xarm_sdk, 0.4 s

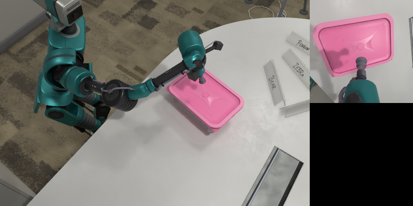R 537 -359 166, 31 -9 -95, 58 -77 26, 40. Camera 300 -899 950, 6 52 -85, 99 -14 -1
arm.set_servo_cartesian([536.6, -359.4, 165.7, 164.5, -10.5, 39.8])
arm.set_gripper_position(850)

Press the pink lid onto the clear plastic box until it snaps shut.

arm.set_servo_cartesian([534.3, -357.3, 173.5, 162.0, -11.6, 40.3])
